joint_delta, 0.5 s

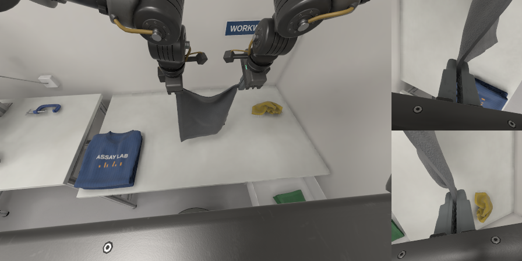R joints 130 28 -125 118 -60 3 -94, 546 -214 1233, 37 1 -93, 93 0 37, 3. L joints 123 2 -110 103 -68 6 100, 544 25 1233, 38 0 -92, -92 -1 -38, 4. Torso joints 888. Base. Head -5 55. Camera 122 -6 1573, 57 -5 -82, -9 -100 0

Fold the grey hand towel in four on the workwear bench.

R500500500500500500499498 L500500500500500500500502 B500500500 E501500
